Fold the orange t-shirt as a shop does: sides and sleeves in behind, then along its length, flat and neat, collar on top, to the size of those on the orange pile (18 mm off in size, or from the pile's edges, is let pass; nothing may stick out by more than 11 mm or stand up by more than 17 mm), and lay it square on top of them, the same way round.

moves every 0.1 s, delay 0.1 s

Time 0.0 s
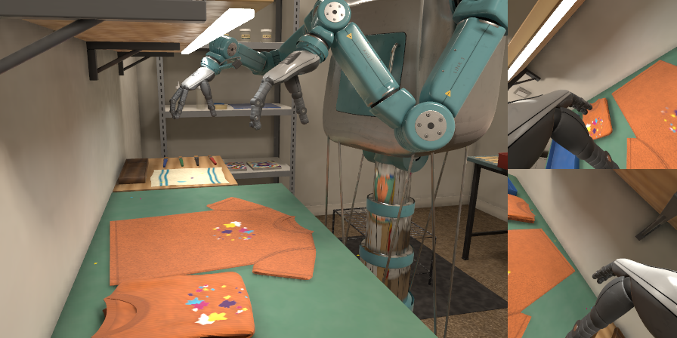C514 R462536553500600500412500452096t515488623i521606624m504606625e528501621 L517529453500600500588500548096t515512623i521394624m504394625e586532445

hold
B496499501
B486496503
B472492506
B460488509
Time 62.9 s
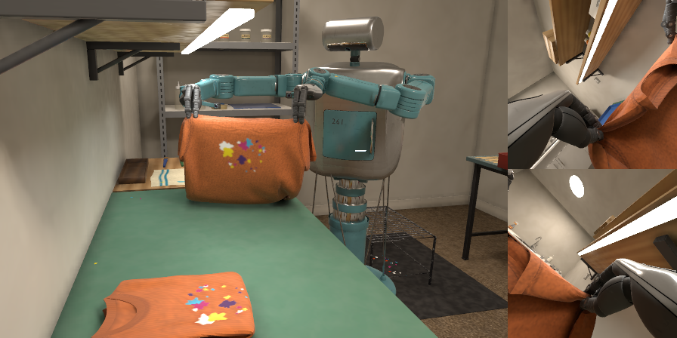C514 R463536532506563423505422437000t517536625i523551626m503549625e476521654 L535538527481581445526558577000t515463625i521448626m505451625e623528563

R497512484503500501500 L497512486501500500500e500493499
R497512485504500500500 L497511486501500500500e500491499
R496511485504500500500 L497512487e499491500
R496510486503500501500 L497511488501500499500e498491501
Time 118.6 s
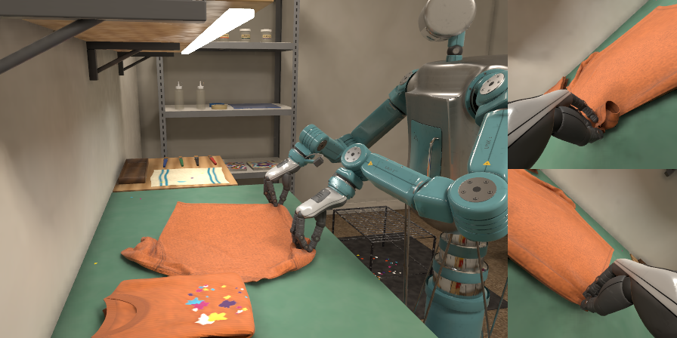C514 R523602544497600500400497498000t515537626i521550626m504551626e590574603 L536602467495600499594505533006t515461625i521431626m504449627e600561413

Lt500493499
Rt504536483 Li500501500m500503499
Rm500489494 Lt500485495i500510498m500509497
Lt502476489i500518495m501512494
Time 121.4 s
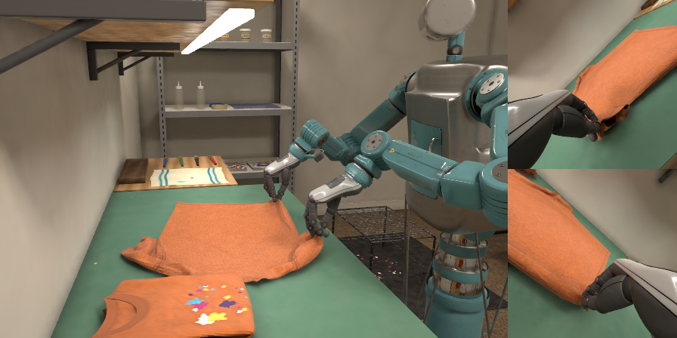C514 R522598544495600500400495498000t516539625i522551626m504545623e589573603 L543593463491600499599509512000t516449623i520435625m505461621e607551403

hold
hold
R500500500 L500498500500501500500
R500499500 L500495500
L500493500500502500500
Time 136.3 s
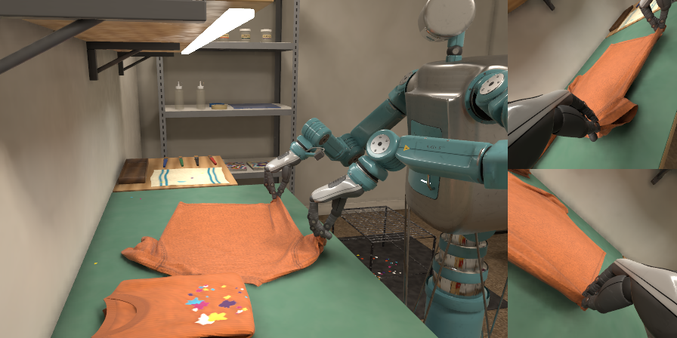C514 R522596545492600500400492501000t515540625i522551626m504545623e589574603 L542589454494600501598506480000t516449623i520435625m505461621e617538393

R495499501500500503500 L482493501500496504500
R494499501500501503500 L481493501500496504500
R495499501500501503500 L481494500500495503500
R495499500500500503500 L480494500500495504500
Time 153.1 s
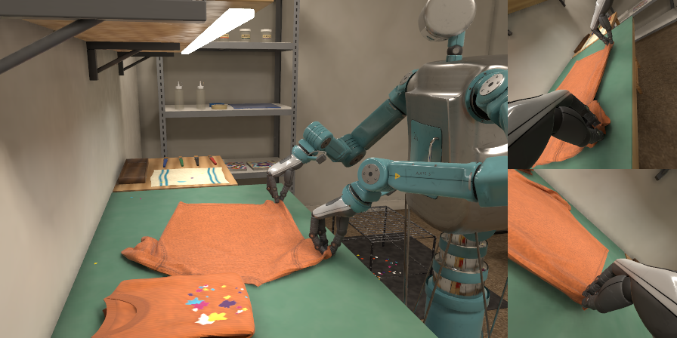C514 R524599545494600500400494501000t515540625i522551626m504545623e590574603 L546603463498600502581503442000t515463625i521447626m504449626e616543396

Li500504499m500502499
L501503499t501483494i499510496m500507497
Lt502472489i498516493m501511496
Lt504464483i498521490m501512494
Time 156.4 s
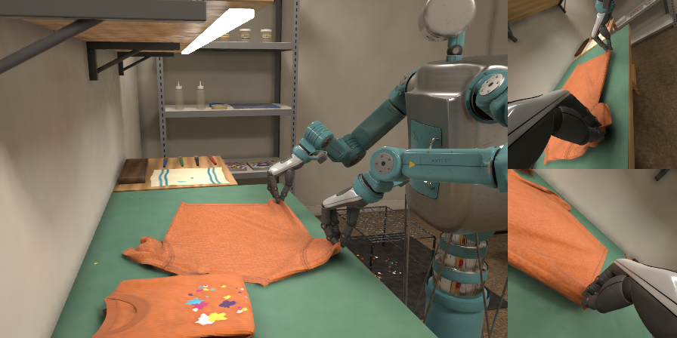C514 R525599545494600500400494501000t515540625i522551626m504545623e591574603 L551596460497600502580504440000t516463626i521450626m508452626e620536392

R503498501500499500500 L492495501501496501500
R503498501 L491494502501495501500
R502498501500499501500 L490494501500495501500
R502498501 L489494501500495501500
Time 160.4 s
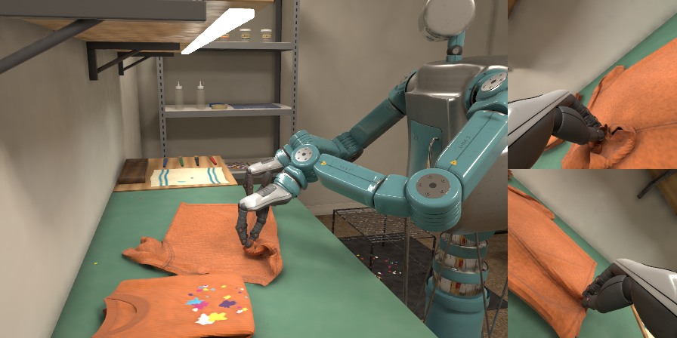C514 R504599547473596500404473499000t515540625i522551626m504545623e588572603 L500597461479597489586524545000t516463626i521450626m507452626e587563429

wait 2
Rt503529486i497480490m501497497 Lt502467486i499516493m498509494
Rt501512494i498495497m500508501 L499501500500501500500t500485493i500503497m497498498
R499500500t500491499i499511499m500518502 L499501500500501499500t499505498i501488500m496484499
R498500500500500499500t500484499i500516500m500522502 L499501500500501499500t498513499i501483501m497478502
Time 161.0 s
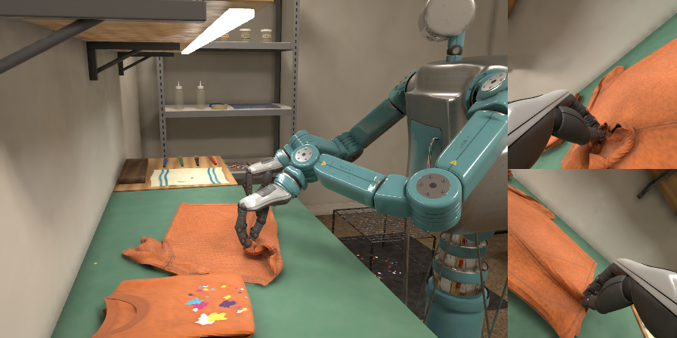C514 R504599547473596500404473499000t514541624i521553626m504548623e588572603 L500597461479597489587524544000t517462625i520448626m507450625e587563429

R498500500t501481500i500518500m501519502 L498500500t498517499i501482500m498483500
R498500500500500499500i500512500m501511501 L498500499501501500500t499512500i501488500m499491500
R498500500500500499500t500495500i500504499m500504500 L497500499501502499500t500504500i501496499
R497500500500500498500 L497500499
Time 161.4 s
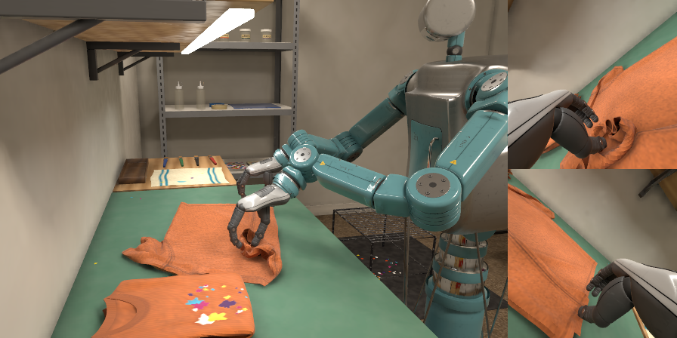C514 R504599547474597500403474499032t515523624i521571626m505570625e587572602 L500597461479597490587523543031t515476624i521430626m504431625e587563429

R496501500t500501501i500499500 L496500499500502499500
R496501500500500499500 L496500500
R496500500500500499500 L496500499501502499500
R495500500500500499500t500501500 L495501499
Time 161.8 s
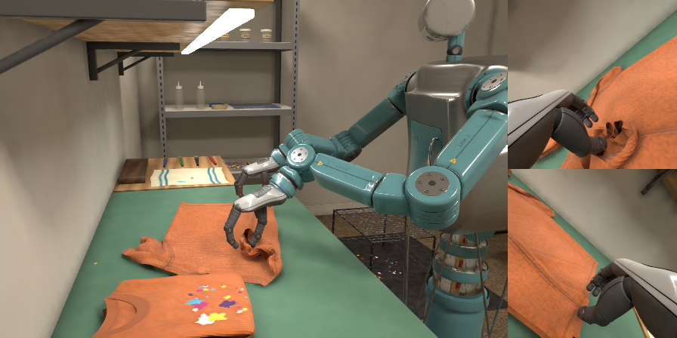C514 R502599547476597500403476499031t515524625i521570625m504570625e586571601 L498597461480598491589522541031t515476624i521430625m504431625e586562429

R494500500500500499500 L494500498500502500500
R494500500500500498500 L494500499500502499500
R493501500 L493500498500502499500
R491501499500500499500 L491500499501503499500
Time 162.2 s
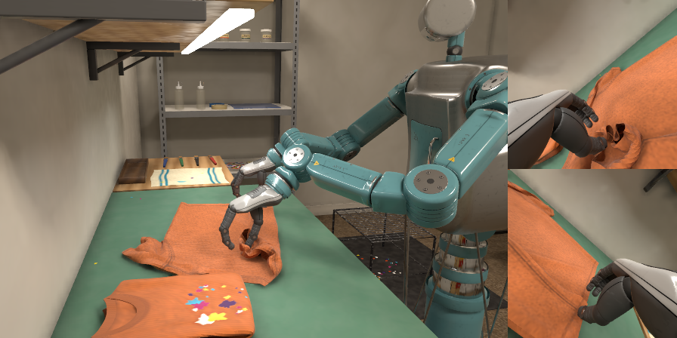C514 R500600547478598500402478499030t515524625i521570625m504570625e584570600 L495598460482598492590520538031t515476625i521430625m504431625e586561429

R489500499500500499500 L489499498501503499500e494493501
R489499500 L489499498
R490500500500500499500 L490499498500502499500
R492500500 L491499498500503499500
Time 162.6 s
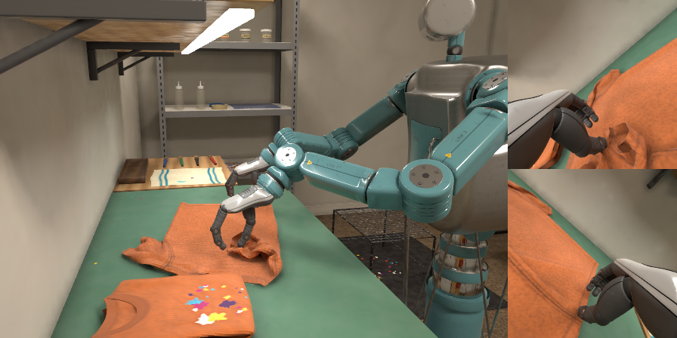C514 R495600547480598500402480499030t515524625i521570625m504570625e582568598 L491597460483598493592519535031t515476625i521430625m504431625e583559430

R494499500500500498500 L492498498501503499500
R495499500 L494497499501503499500
R496495500500500498500 L495493499501504498500
R497492500500500497500 L496490500501504498500
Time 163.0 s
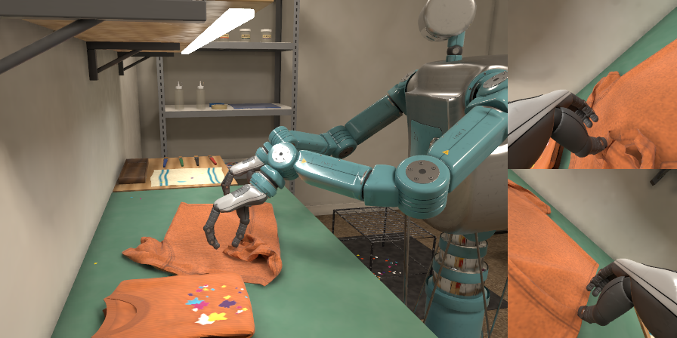C514 R493599547482598500402482499030t515524625i521570625m504570625e580566596 L488596459484599495594516531031t515476625i521430625m504431625e582557431

R497488499 L496487499500504498500
R497487499500500498500 L496485499500504498500
R497486500500500498500e492490501 L497484499500504498500
R498486501500500498500e493489501 L497483499501503499500
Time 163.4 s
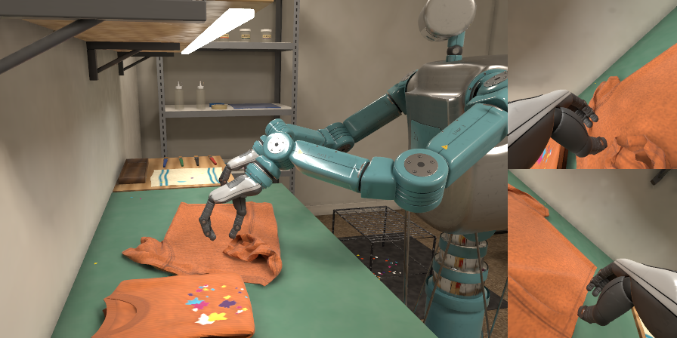C514 R492594547486599500401486499030t515524625i521570625m504570625e578563595 L486590459487599496596513525031t515476625i521430625m504431625e580554430

R499485501500500498500e494491500 L498483500501503499500
R500485500500500498500 L498483499500503499500
R499488500500500498500 L499487499500502498500
R499490500 L499488500500502499500
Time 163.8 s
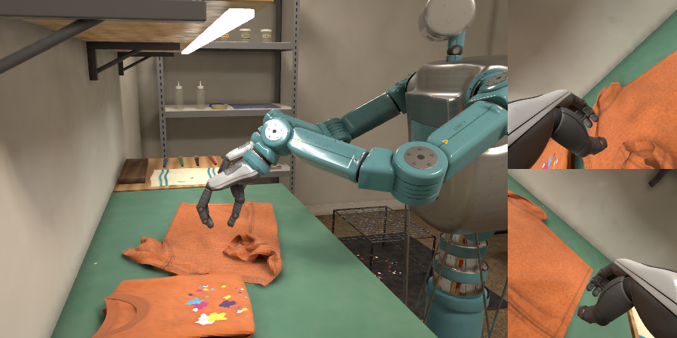C514 R491588547488599500401488499030t515524625i521570625m504570625e575559595 L486584459489599497597511521031t515476625i521430625m504431625e578550429

R500494500
L500498500
hold
hold
R500500500 L504500501501500498500t500502500i500498500m500498500
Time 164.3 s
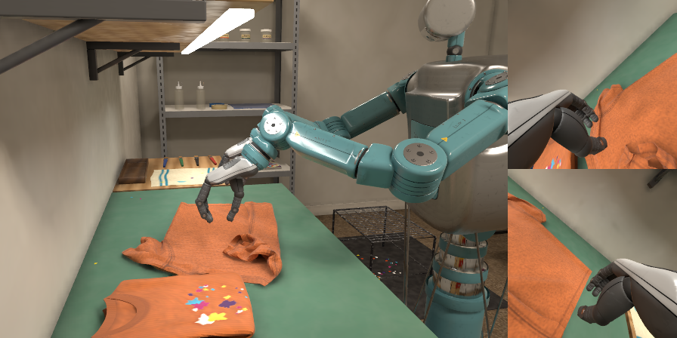C514 R491586547489599500401489499030t515524625i521570625m504570625e574558595 L485581459489599498597511519031t515476625i521430625m504431625e577549429

L508501502501500497500t500508500i500492500m500492500
L510502502501499497500t500513500i500487500m500487500
L511503503501499496500t500517500i500483500m500483500
L512503504501499496500t500518500i500482500m500482500
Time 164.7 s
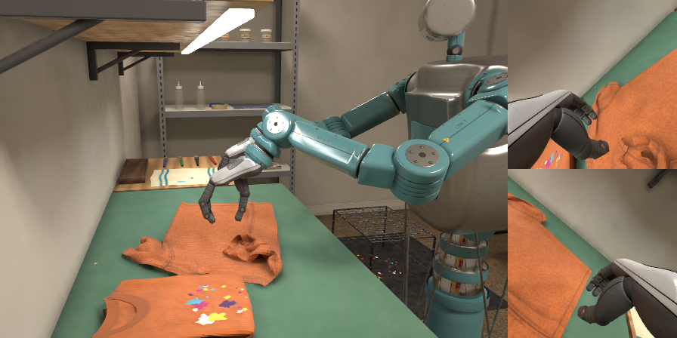C514 R491586547489599500401489499030t515524625i521570625m504570625e574558595 L489582459493600499598507520049t515485625i521421625m504421625e578549428

L513503504501499495500t500519500i500482500m500482500
L513503504501500495500t500515499i500487500m500485499
L513504504501500495500
L514505504501499494500i500497500m500496500e501499497
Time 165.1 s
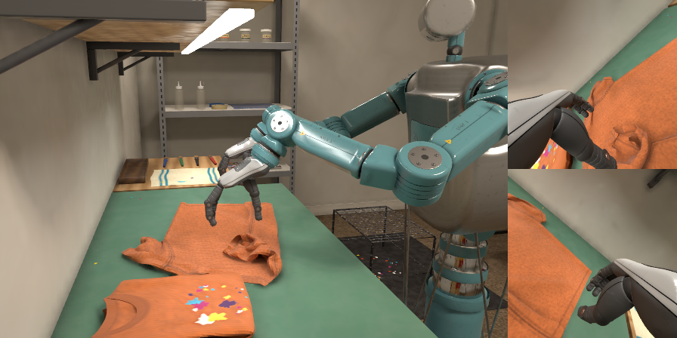C514 R491586547489599500401489499030t515524625i521570625m504570625e574558595 L495583461500600500598500521090t515506624i522400625m504400625e579550428

L513505503502499494500
L512505503502499494500
L511506503501499493500
L510507504501499493500
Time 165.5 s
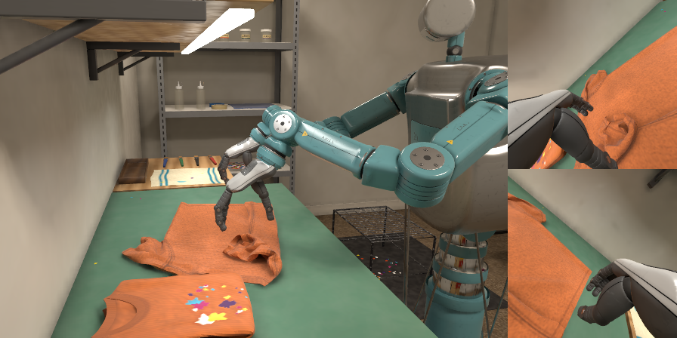C514 R491586547489599500401489499030t515524625i521570625m504570625e574558595 L501585463509600502597491522094t515508624i522398625m504398625e580550427

L508507503502499493500
L506508502502499494500
L505508501501499494500
L503508501501499495500
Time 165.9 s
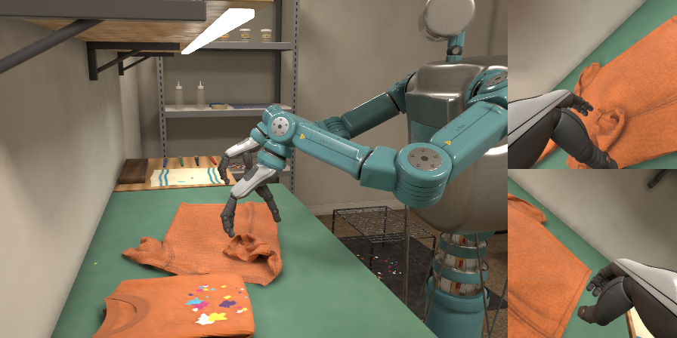C514 R491586547489599500401489499030t515524625i521570625m504570625e574558595 L504588464518598505595481524094t515508624i522398625m504398625e579551428

L501507501501499496500
L500508499
L500508499500500499500
L500509500
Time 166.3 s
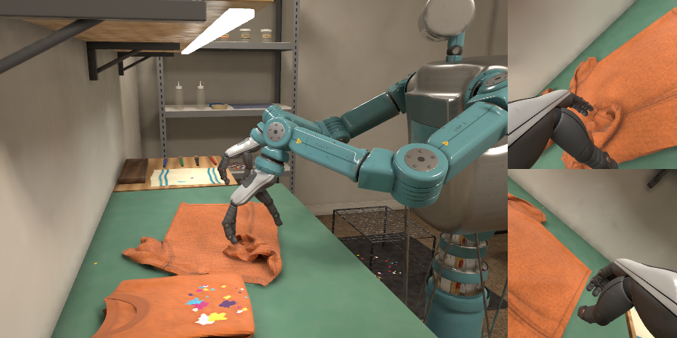C514 R491586547489599500401489499030t515524625i521570625m504570625e574558595 L505592464523597506594476524094t515508624i522398625m504398625e579551429

L499508500
L499508500
L500508500
L501508500
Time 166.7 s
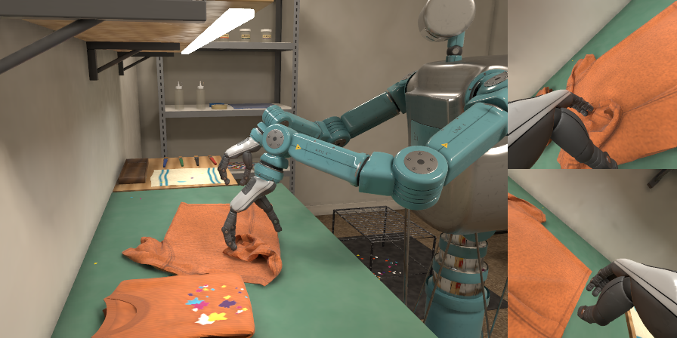C514 R491586547489599500401489499030t515524625i521570625m504570625e574558595 L505595464524597506594476524094t515508624i522398625m504398625e579553430

L500507500
L500507500
L500506500
hold
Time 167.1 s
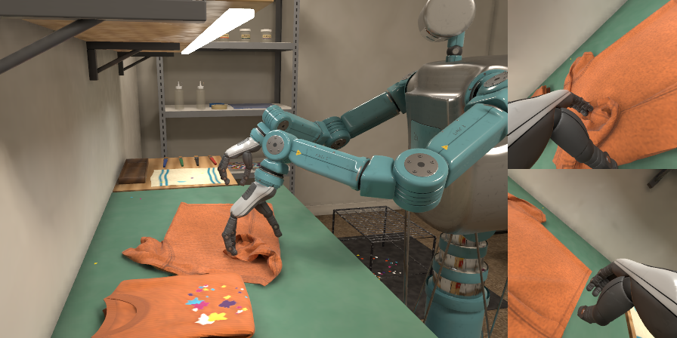C514 R491586547489599500401489499030t515524625i521570625m504570625e574558595 L505598464524597506594476524094t515508624i522398625m504398625e580554430

hold
Li499500500
hold
Lm501500500
L500501500
L499502500
hold
L498501499
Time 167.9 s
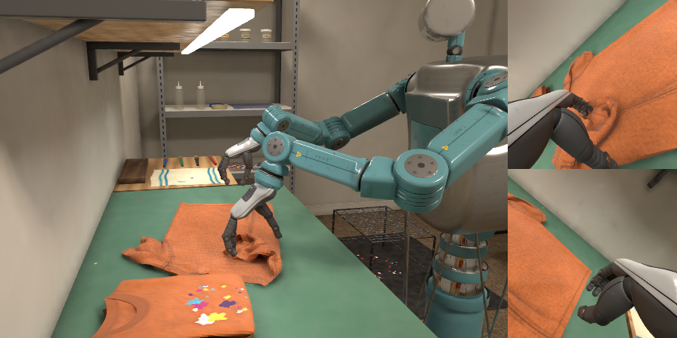C514 R491586547489599500401489499030t515524625i521570625m504570625e574558595 L505599464523597506594476524094t515508624i521399626m504399625e580554430

L498501499
L498501499i501499500
L497501499m500498500
L496501498m499497499
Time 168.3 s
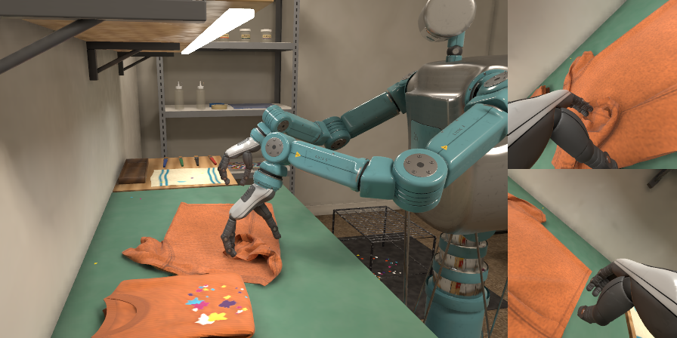C514 R491586547489599500401489499030t515524625i521570625m504570625e574558595 L504599463523597506594476524093t515508624i521399626m505400626e579554431

L496501497
L496501497
L496501497m500497500
L495501497
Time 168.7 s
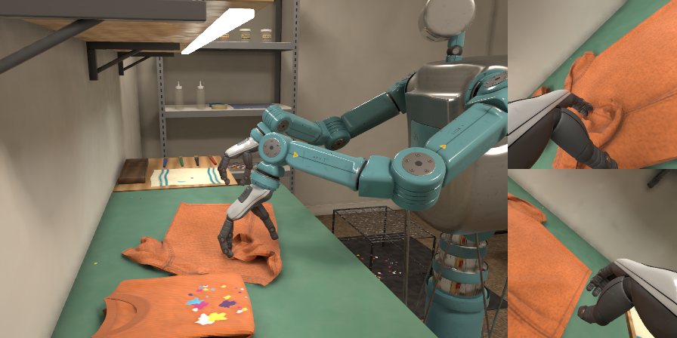C514 R491586547489599500401489499030t515524625i521570625m504570625e574558595 L502599463523597506594476524094t515508624i522398626m504399625e579553431

L494501496
L494501496i500500499
L493501496m499497500
L493501496i499499499
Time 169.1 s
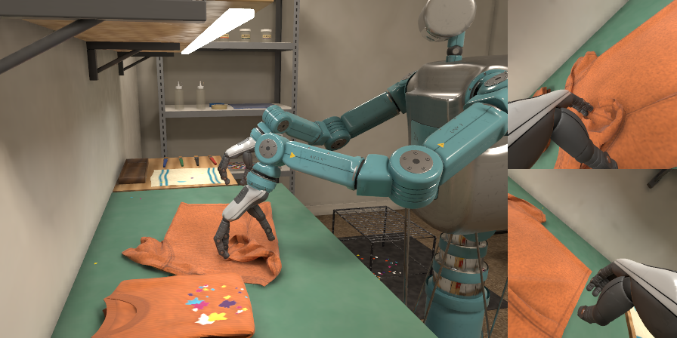C514 R491586547489599500401489499030t515524625i521570625m504570625e574558595 L500599461523597506594476524094t515508624i522399626m505399625e578553432

L493501495
L492501495m499496500
L491501494
L492501495
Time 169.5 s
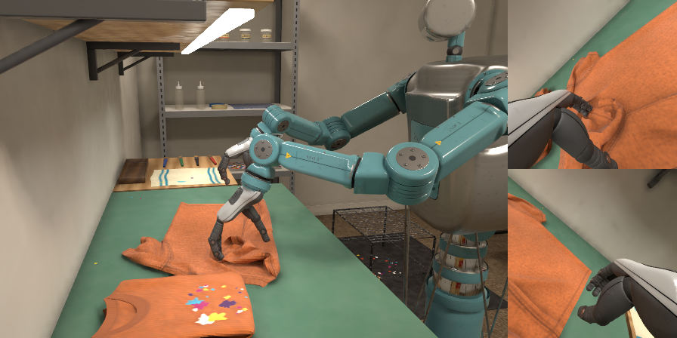C514 R491586547489599500401489499030t515524625i521570625m504570625e574558595 L497599459523597506594476524094t515508624i521398625m504399625e576551434

L495501497
Li500500501
hold
Lm500496500
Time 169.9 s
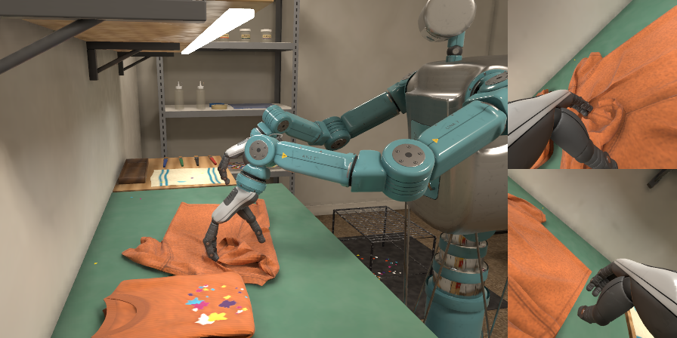C514 R491586547489599500401489499030t515524625i521570625m504570625e574558595 L495599458523597506594476524095t515508624i521398625m504399625e575550435

hold
Li501500500
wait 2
L501501500
L502501501
L504501502m500496499
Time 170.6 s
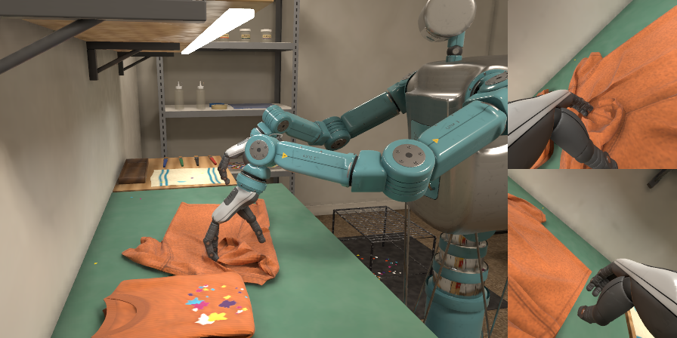C514 R491586547489599500401489499030t515524625i521570625m504570625e574558595 L495599458523597506594476524095t515508624i521398625m504398626e575550435

L505501503
L506502504i500501500
L506501504m500501500
L507501504
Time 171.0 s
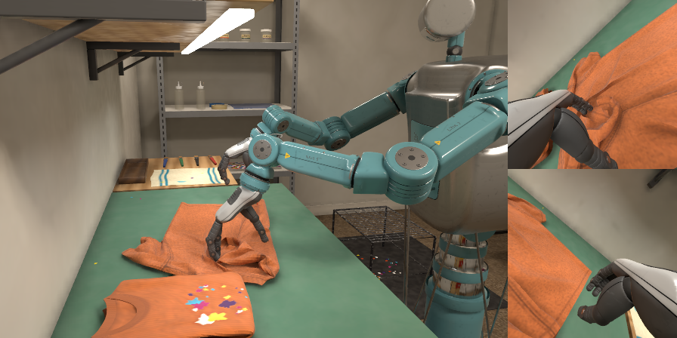C514 R491586547489599500401489499030t515524625i521570625m504570625e574558595 L497599459523597506594476524096t515508624i521398625m504393624e576551434

L507501504m500504501
L507501504
L507501504m500504501
L507501504m501504501
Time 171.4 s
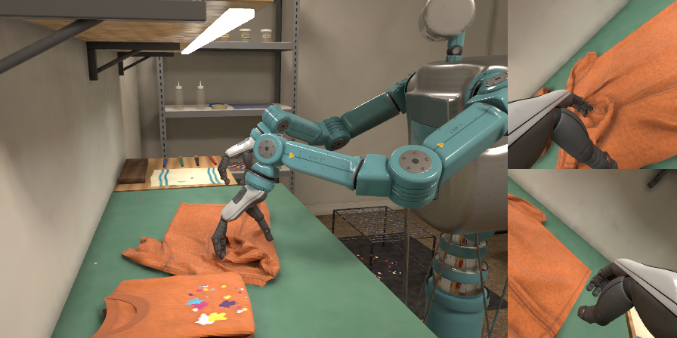C514 R491586547489599500401489499030t515524625i521570625m504570625e574558595 L500599461523597506594476524096t515508624i521398625m504395625e578553433

L507501504m501504501
L507501504m501504501
L506501504
L506501503m500503500
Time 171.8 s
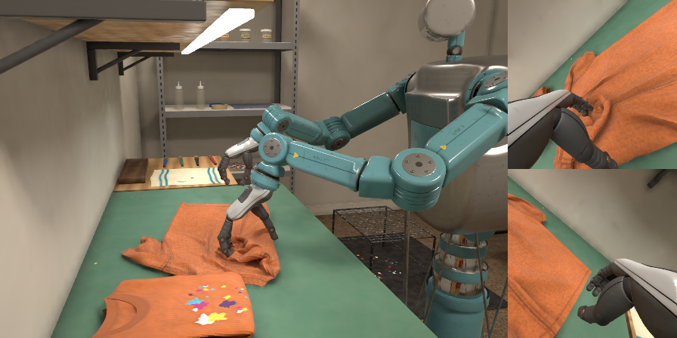C514 R491586547489599500401489499030t515524625i521570625m504570625e574558595 L503599463523597506594476524095t515508624i521398625m504398626e579554431

L505501503e502499496
L505501503
L504501503
Li499501500
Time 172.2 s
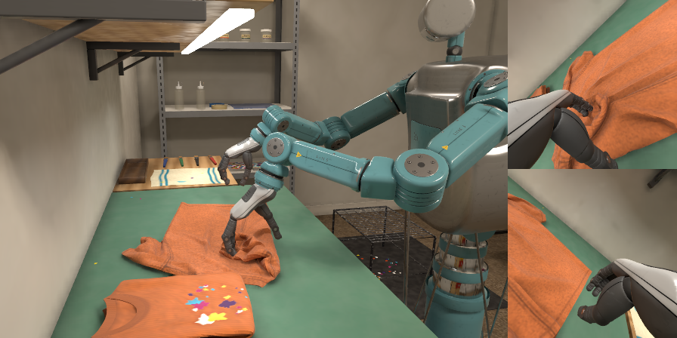C514 R491586547489599500401489499030t515524625i521570625m504570625e574558595 L505599464523597506594476524094t515508624i521398625m504399625e580554430

hold
Lm500501500
hold
Lm500500501
Li500501501
Li500502501
Li500503501
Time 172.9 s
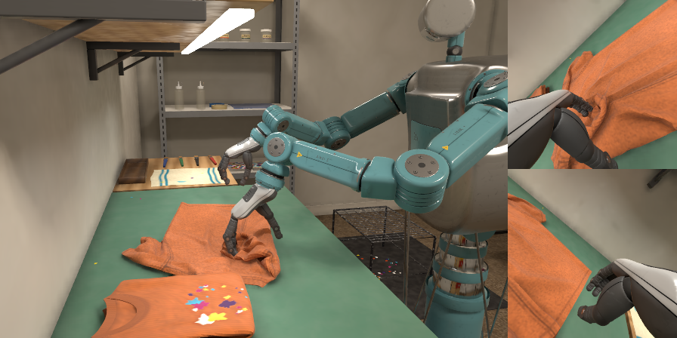C514 R491586547489599500401489499030t515524625i521570625m504570625e574558595 L505599464523597506594476524094t515508624i521398625m504399626e580554430

Rt500497500i500502500m500502500 L500501500t500495501i500504501m500502500
R501501496500499499500t500491500i500508500m500508500 L500499500t500489501i501507500m500507500
R503501493500497498500t500486500i500513500m500513500 L500496500t500486500i501510499m500511499
R504501490501496498500t500488500i500512500m500512500 L500493500t500488500m500511500
R505502488501496498500 L500492500t500496500i500508500m500511500
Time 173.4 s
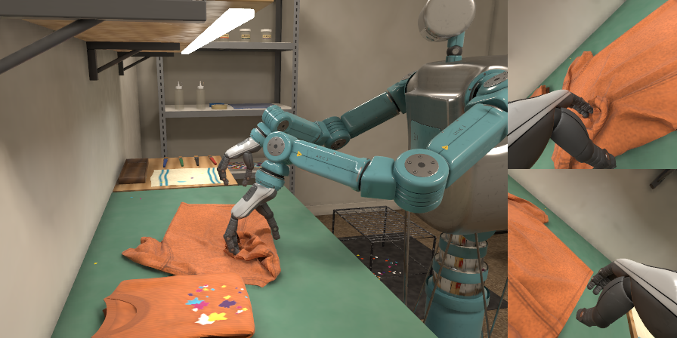C514 R492586545490600500400490497044t515517625i521576625m504577625e574558594 L505599464523597506594476524078t515499625i521407626m504405626e580554430

R506503486501496498500 L500491500t500496500i500505500m500505500
R506503485500496497500 L500491500t500499500i500501500m500500499
R506502485500495497500 L500490500t500491500i500504500m500500499
R507502483501494497500 L500490499t500499500i500501500m500502500
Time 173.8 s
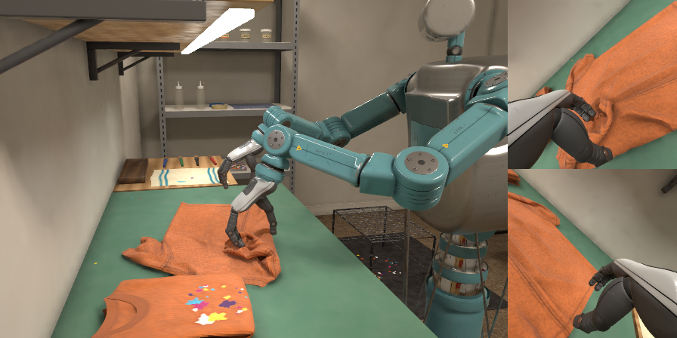C514 R494587540494600501401494491059t515510625i521584625m504584625e573557591 L505595464523597506594476524063t515492624i521414626m504414625e579553430

R507503482501494497500 L500490499500502501500t500494500i500505500
R508503482501494497500 L500491500500504503500t500502500i500500499
R508503481501494497500 L499491500500506504500i500499500
R508503481501493496500 L498491499500508505500i500498500
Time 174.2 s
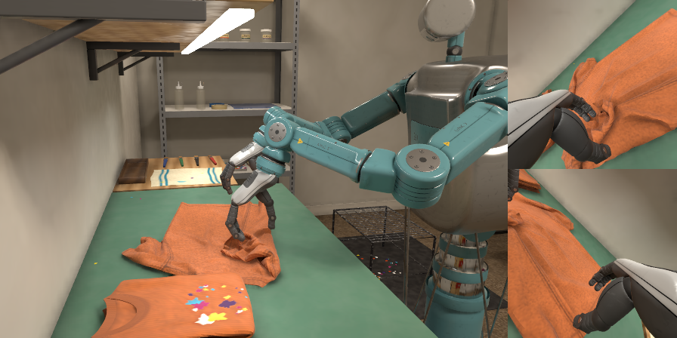C514 R497589532498600501402499483059t515510625i521584625m504584625e573557587 L505591464522597505595478522056t515488625i521417625m504416625e579551428

R508503480501493496500 L498491497500509506500
R508504481501494496500 L497492496500509506500
R509503481501494497500 L496492496500509506500
R508503481500493497500 L495492495500509506500
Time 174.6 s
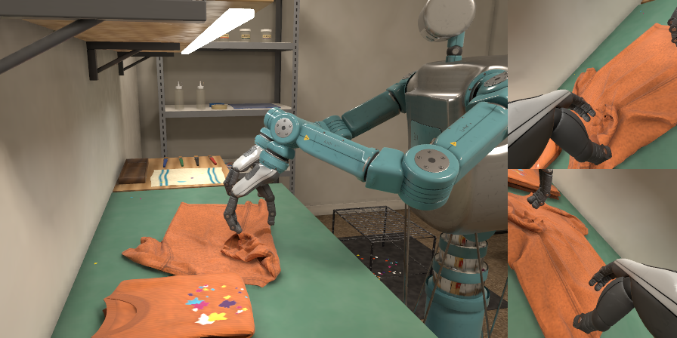C514 R501590524504600503404505473059t515510625i521584625m504584625e572555581 L504587463514599503599486509060t515490625i521415625m504416625e581551425

R508503481500493497500 L494492495500509506500
R508503481501494496500e497490490 L493493494500509505500
R507503482501494496500e495486492 L493493494500509505500
R507503483501494497500e495486492 L492493493500508505500
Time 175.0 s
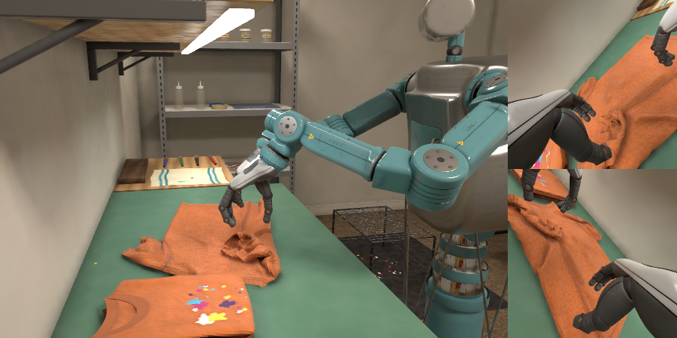C514 R505591516509600505407510464059t515510625i521584625m504584625e571553576 L501584461506600501600494496060t515490625i521415625m504416625e583550421

R507503484501495497500t500499500e496488492 L493495493500507505500
R506502485500495497500e496489492 L493496494500507505500
R506502486500496498500e498491492 L493497494500506504500
R505502488500496498500e499492491 L493496494500505504500
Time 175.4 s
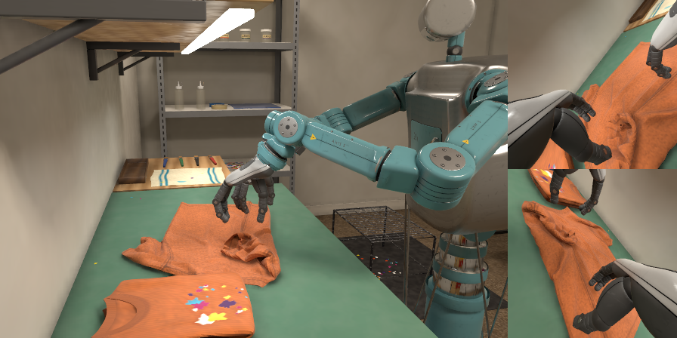C514 R508593509513599507411514457059t515509625i521584625m504584625e569548572 L498581458499600501599501484060t515490625i521415625m504416625e584549419

R505502489501496498500e499493491 L495496495500505504500
R504502491501497498500e499494493 L496498496500504503500
R502501495 L497500497
L499499499500501501500
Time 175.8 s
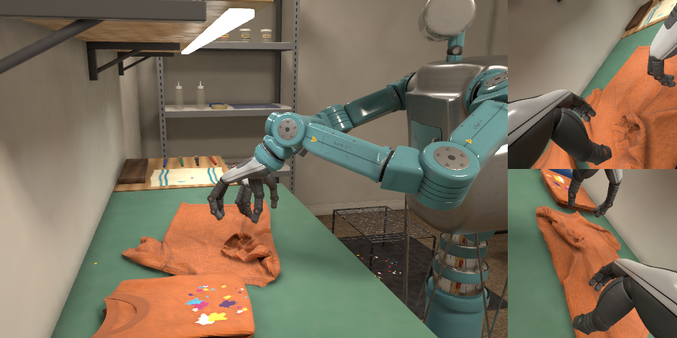C514 R510594504515598509414518452060t515509625i521584625m504584625e569545569 L495580456494600501597506477060t515490625i521415625m504416625e585548418

hold
hold
hold
hold
R500502500
